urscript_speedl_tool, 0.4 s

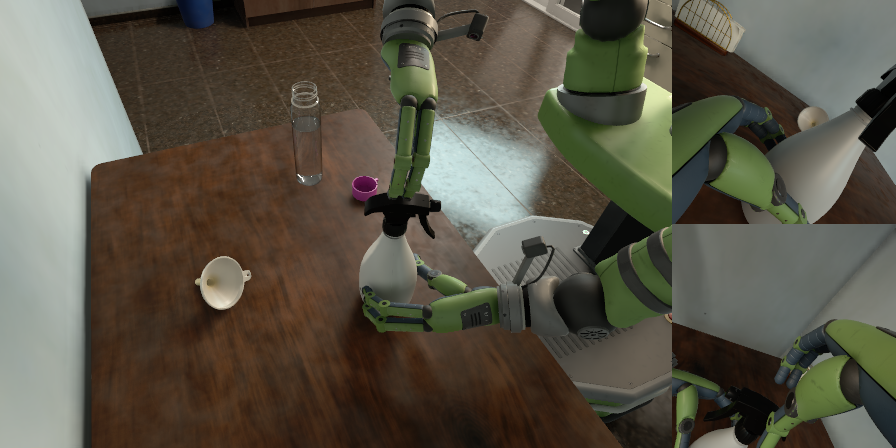R 79 352 403, -11 93 -34, -8 -35 -93, 58, tips 15 5 146, 23 76 144, 6 79 144. L 89 536 385, -61 38 70, 76 0 65, 85, tips 16 9 144, 24 -91 144, 7 -91 144. Camera 1345, 0 73 68, 100 0 0

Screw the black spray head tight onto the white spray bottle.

speedl(in_tool([0.005, -0.025, 0.098, 0.02, 0.01, 0.02]), a=5) # right
rq_move(146) # right
set_thumb([0.000, 0.011, 0.001]) # right
set_index([0.000, -0.012, 0.000]) # right
set_middle([0.000, -0.008, 0.000]) # right
speedl(in_tool([0.000, 0.000, 0.000, 0.00, 0.00, 0.00]), a=5) # left
rq_move(104) # left
set_thumb([0.000, 0.000, 0.000]) # left
set_index([0.000, 0.000, 0.000]) # left
set_middle([0.000, 0.000, 0.000]) # left
